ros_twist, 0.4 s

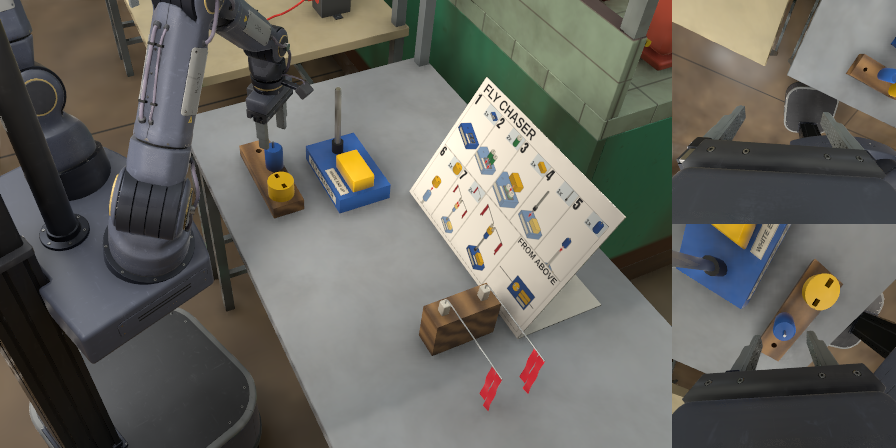R 434 -51 126, 0 -1 -100, -94 -34 0, 64. L 382 281 292, 0 0 -100, 0 -100 0, 110. Base. Camera -291 -984 1109, 48 49 -73, 72 -69 1

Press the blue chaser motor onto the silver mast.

right_twist: {linear: {x: 0.000, y: 0.000, z: -0.018}, angular: {x: 0.00, y: 0.00, z: 0.00}}
right_gripper: {position: 0.064}
left_twist: {linear: {x: 0.000, y: 0.000, z: 0.000}, angular: {x: 0.00, y: 0.00, z: 0.00}}
left_gripper: {position: 0.110}
cmd_vel: {linear: {x: 0.000, y: 0.000}, angular: {z: 0.000}}
